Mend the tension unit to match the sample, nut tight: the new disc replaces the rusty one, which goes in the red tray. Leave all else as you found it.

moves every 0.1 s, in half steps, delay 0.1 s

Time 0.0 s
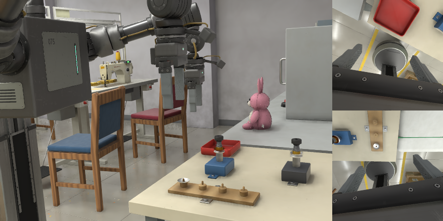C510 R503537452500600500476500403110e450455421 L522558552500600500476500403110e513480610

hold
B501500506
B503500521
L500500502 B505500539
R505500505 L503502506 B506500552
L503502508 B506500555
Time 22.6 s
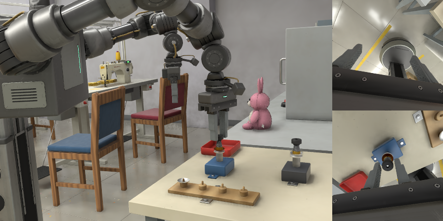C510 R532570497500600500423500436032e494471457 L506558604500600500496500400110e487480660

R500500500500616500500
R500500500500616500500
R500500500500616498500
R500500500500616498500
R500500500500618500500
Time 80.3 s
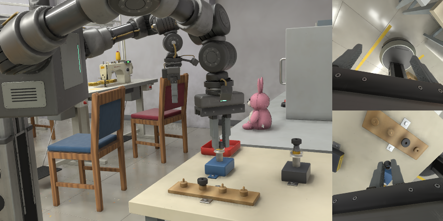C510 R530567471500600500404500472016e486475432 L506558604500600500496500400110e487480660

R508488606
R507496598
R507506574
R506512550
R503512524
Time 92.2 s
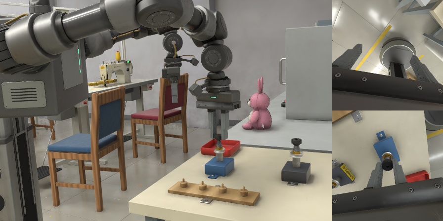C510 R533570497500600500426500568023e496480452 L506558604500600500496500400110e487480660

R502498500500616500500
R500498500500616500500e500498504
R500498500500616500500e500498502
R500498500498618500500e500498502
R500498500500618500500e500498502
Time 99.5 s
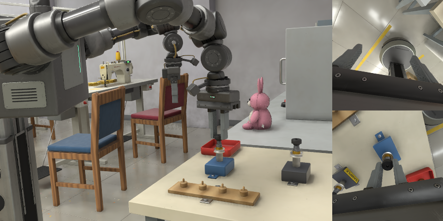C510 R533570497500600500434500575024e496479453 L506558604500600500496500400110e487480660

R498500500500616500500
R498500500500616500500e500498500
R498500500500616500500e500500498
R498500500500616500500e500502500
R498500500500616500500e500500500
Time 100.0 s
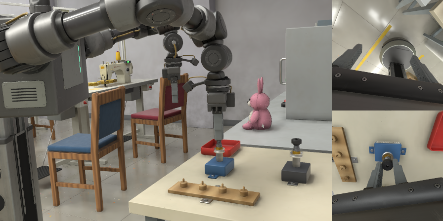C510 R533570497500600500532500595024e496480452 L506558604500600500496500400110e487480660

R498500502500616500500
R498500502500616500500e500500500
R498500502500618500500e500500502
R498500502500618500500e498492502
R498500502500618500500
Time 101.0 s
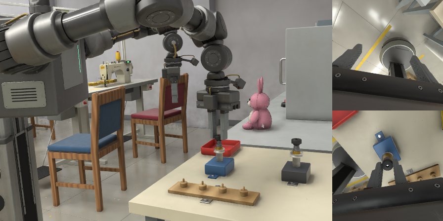C510 R532570497500600500567500425024e496480452 L506558604500600500496500400110e487480660

R500500502500610500500e502512496
R500500502500570500500
hold
hold
R502500502500500500500
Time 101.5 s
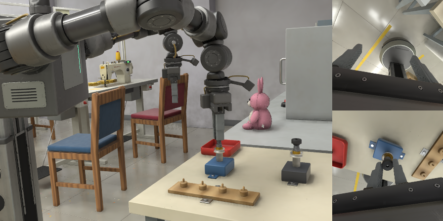C510 R532570497500600500510500401024e496482452 L506558604500600500496500400110e487480660

hold
hold
R500500500
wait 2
R500500500500500500500
R500500500500500500510
R500500500500500500508
hold
R500500500
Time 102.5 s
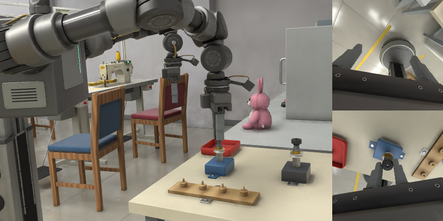C510 R532570497499600500510500400032e496482451 L506558604500600500496500400110e487480660

R500500500500482500500
R500500500500440498500
R500500500500402498500
R500498500500386500500e495474509
R500498500500384500500
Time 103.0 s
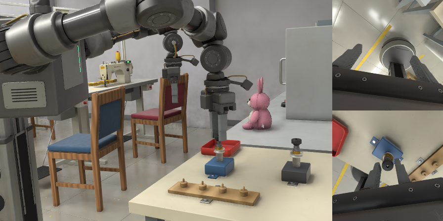C510 R532570497500600500546500411032e496481452 L506558604500600500496500400110e487480660

R500498502500384500500
R500500500500384500500e497478512
R500500500500384500500
R500500500500384500500
R500500500500384500500
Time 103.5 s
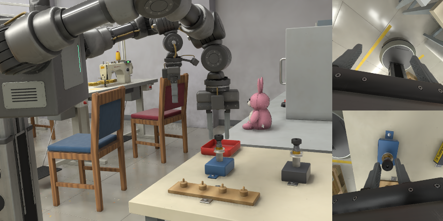C510 R532570497500600500600500495032e495474455 L506558604500600500496500400110e487480660

R500498500500382500500e497488506
R500500500500384500500e500500502
R500500500500384500500
R500500498500384500500e500500498
R498500498500384500500
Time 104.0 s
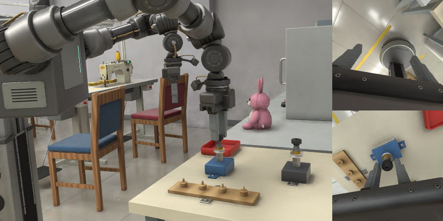C510 R533570497500600500554500584032e495472456 L506558604500600500496500400110e487480660

R498500500500382500500e500502498
R500498500500384500500
R500500500500384500500e500500498
R500500500500384500500e502504498
R500500500500382500500e502506496
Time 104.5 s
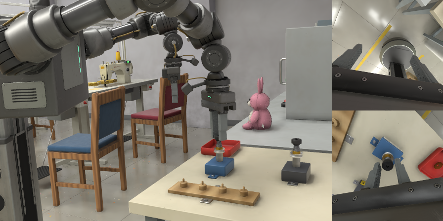C510 R532570497500600500455500589032e494471456 L506558604500600500496500400110e487480660

R500500500500382500500
R500500500500384500500e500500500
R500498500500384500500
R500500500500384500500e500502498
R500500500500384500500e500502500
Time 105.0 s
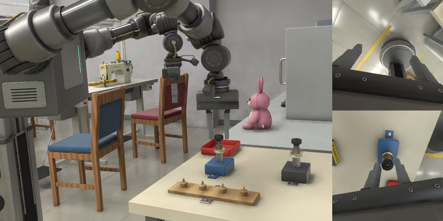C510 R532570497500600500400500506032e494471456 L506558604500600500496500400110e487480660

R498500500500384502500
R500498500500400500500
R500498500500442500500
hold
hold
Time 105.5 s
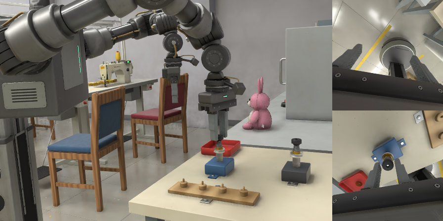C510 R532570497500600500431500427032e494470458 L506558604500600500496500400110e487480660

hold
hold
R498500500
hold
hold
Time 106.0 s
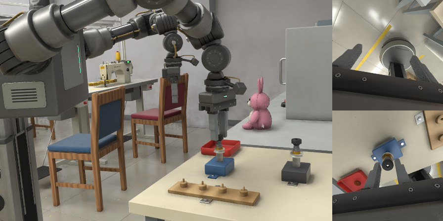C510 R532570497500600500432500427032e494469458 L506558604500600500496500400110e487480660

R500502498
hold
R500500500
hold
R500498500500500500485
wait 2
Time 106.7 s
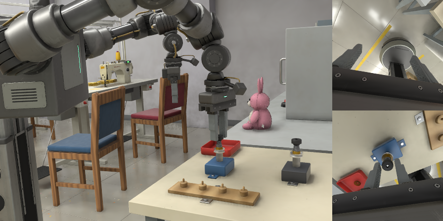C510 R532570497500600500432500427025e494470458 L506558604500600500496500400110e487480660

hold
R500500500500518500500
R500500500500560500500
R500500500500596500504
R500500500500612500500
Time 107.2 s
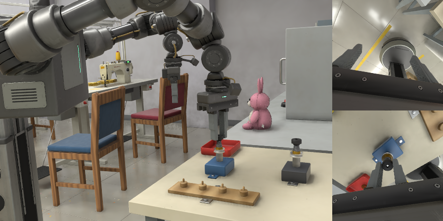C510 R532570497500600500414500448024e494471457 L506558604500600500496500400110e487480660

R500500500500616500500
R500500500500618500500
R500500500500618500500
R500500500500616500500e503516492
R500500500500616500500
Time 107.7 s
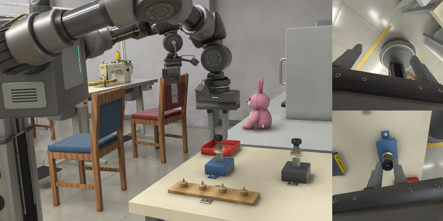C510 R532570497500600500412500548024e495477453 L506558604500600500496500400110e487480660

R500500500500616500500
R500500500500618500500e500504496
R500500500500616500500
R500500500500616500500e500498500
R500500500500616500500
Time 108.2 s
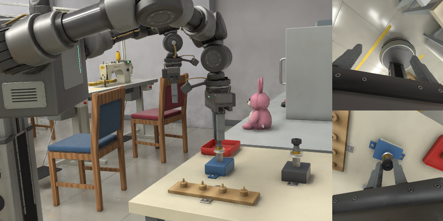C510 R532570497500600500497500600024e496480452 L506558604500600500496500400110e487480660

R500500500500618500500e500498502
R500500500500616500500e498494502
R500500500500616500500
R500500500500618500500e500500500
R500500500500616500500e500498502
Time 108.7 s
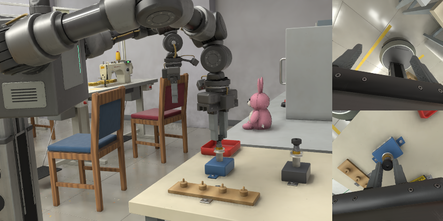C510 R532570497500600500585500553024e496481452 L506558604500600500496500400110e487480660

R500500500500616500500e500496504
R500500500500616500500
R500500500500616500500e500498502
R500500500500616500500e500498502
R500500500500618500500e500498502
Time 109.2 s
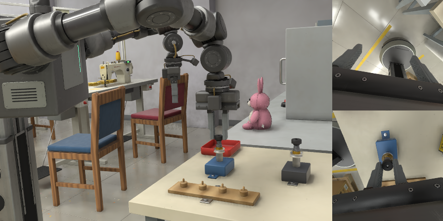C510 R532570497500600500589500454024e496481452 L506558604500600500496500400110e487480660

R500500500500618500500e500500500
R500500500500616500500
R500500500500600500500
R500500500500558500500
hold
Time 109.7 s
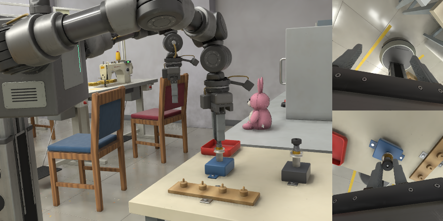C510 R532570497500600500513500401024e496482451 L506558604500600500496500400110e487480660

hold
R500500500500500500510
R500500500500500500508
hold
hold
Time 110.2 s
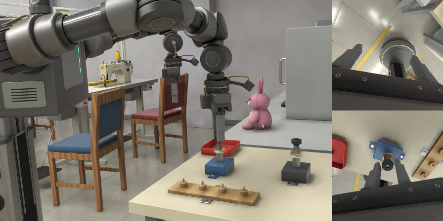C510 R532570497500600500510500400032e496483451 L506558604500600500496500400110e487480660

R498500500500496500500
R498500500500462500500e499488506
R500500500500418500500
R500498500500392500500
R500498500500384500500e495472509
R500500500500384500500
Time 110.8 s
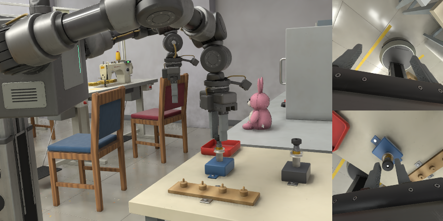C510 R532570497500600500555500416032e496480452 L506558604500600500496500400110e487480660

R500500500500384500500
R498500500500384500500
R500498500500382500500e496474515
R500500498500382500500
R500498500500384500500e497488506
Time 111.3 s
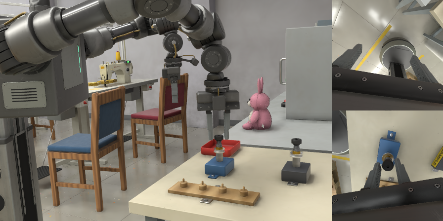C510 R532571497500600500600500506032e495474455 L506558604500600500496500400110e487480660

R500500500500384500500
R500500500500384500500e500500500
R500500498500384500500
R500500500500384500500e502506496
R500500500500384500500
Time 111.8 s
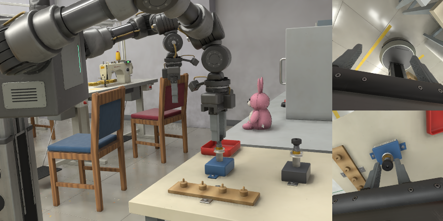C510 R532571497500600500545500589032e494472456 L506558604500600500496500400110e487480660

R500500500500384500500e500502498
R500500500500382500500
R498500500500384500500e500502496
R498498500500384500500
R500498500502384500500e500502496
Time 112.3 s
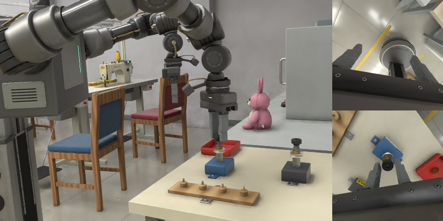C510 R532571497500600500446500584032e495472456 L506558604500600500496500400110e487480660

R500500500500382500500e500502496
R500500498500384500500e502506496
R500500498500384500500
R500500500500386500500e500500500
R500500500500420500500
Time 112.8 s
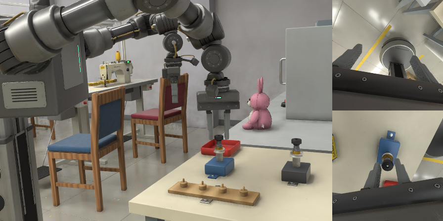C510 R532570497500600500400500495032e494472456 L506558604500600500496500400110e487480660

R500500500
R500500500500494500500
hold
R500498500500500500500
hold
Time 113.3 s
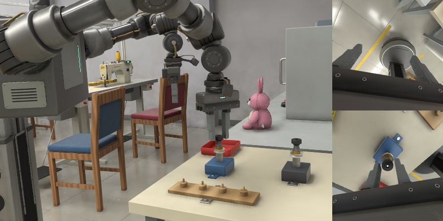C510 R532571497500600500408500461032e494472456 L506558604500600500496500400110e487480660

hold
R500500500500500500485
hold
hold
hold
R500500500500518500500
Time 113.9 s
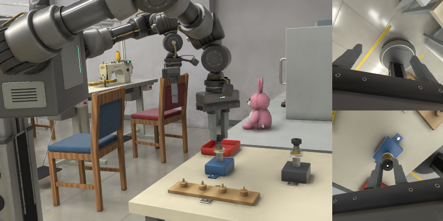C510 R532570497500600500408500460024e494472456 L506558604500600500496500400110e487480660

R500500500500560500500
R500500500500598500500
R500500500500614500500
R500500500500618500500
R500500500500616500500
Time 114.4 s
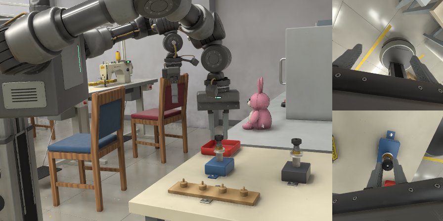C510 R532570497500600500402500518024e495476454 L506558604500600500496500400110e487480660

R500500500500616500500
R500500500500618500500
R500500500500618500500e500502498
R500500500500616500500
R500500500500616500500e498492500
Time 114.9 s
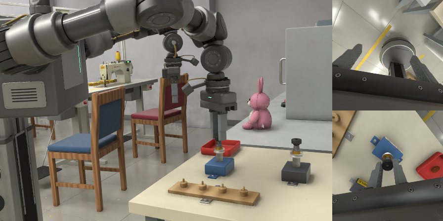C510 R532570497500600500467500594024e496481452 L506558604500600500496500400110e487480660

R500500500500618500500
R500500500500616500500e500498500
R500500500500616500500e500500500
R500500500500616500500e500500500
R500500500500616500500e500498502
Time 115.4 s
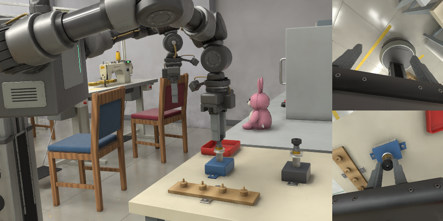C510 R532570497500600500565500576024e496480452 L506558604500600500496500400110e487480660

R500500500500616500500e500498502
R500500500500616500500e498494500
R500500500500618500500
R500500500500616500500e500500502
R500500500500616500500
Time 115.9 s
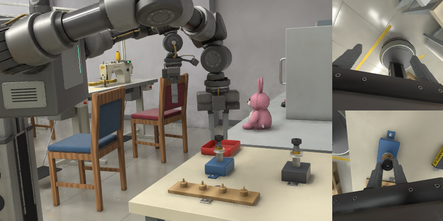C510 R532571497500600500598500482024e496480452 L506558604500600500496500400110e487480660

R500500500500616500500e500498502
R500500500500618500500e500498502
R500500500500618500500
R500500500500600500500
R500500500500556500500
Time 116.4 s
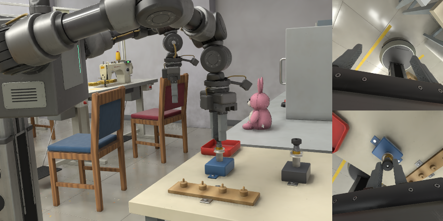C510 R532571497500600500534500406024e496481452 L506558604500600500496500400110e487480660

hold
hold
hold
R500500500500500500510
R500500500500500500508
hold
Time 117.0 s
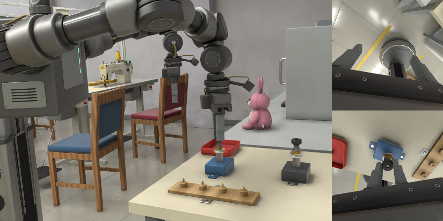C510 R532571497500600500510500400024e496483451 L506558604500600500496500400110e487480660

hold
R498500500500496500500
R498500500500464500500e498486504
R500500500500420500500
R500500498500394500500
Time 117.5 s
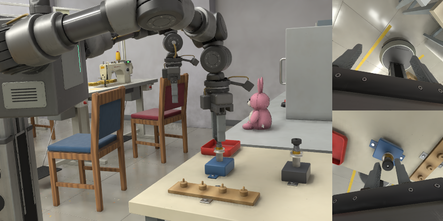C510 R532571497500600500527500404032e496482451 L506558604500600500496500400110e487480660

R500500500500386500500e497480510
R500498500500386500500
R500498500500386500500e495474513
R500500500500388500500
R498500500500386500500
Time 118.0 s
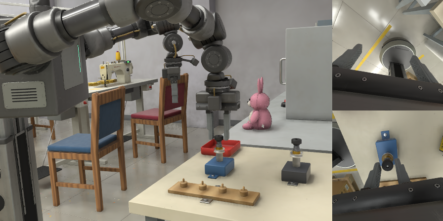C510 R532571497500600500596500471032e495476454 L506558604500600500496500400110e487480660

R498500500500386500500e496476515
R500500498500386500500e497484508
R500498498500386500500
R500500500500386500500e500502498
R500500500500386500500
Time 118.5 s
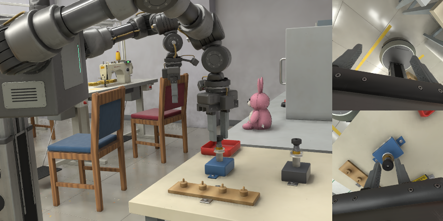C510 R532571497500600500574500567032e495472456 L506558604500600500496500400110e487480660

R500500500502388500500e500502496
R500498500502388500500e500500498
R500500500500386500500e502506498
R500500500500386500500
R500500500500388500500e500500498
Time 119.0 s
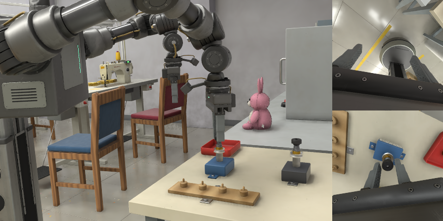C510 R532571497500600500482500598032e495472456 L506558604500600500496500400110e487480660

R500498500500386500500
R500500500500386500500e500502496
R500500500500386500500
R500500500502386500500e499504494
R500498500502386500500
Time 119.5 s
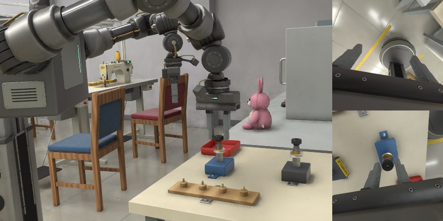C510 R532571497500600500407500537032e495472457 L506558604500600500496500400110e487480660

R498500498500386500500e502506496
R498500500500386500500
R500500500500390500500
R500500500500422500500
R500498500500464500500
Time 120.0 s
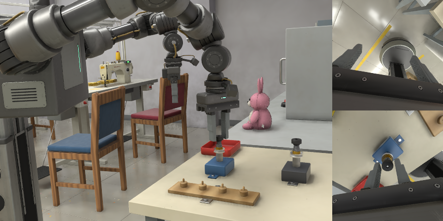C510 R532571497500600500418500443032e494471457 L506558604500600500496500400110e487480660

hold
hold
hold
R500500500500502500485
hold
hold
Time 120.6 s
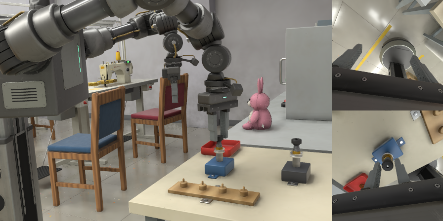C510 R532571497500600500423500437032e494470457 L506558604500600500496500400110e487480660

hold
hold
hold
R498500500500516500500
R498502500500558500500
R498502500500596500500
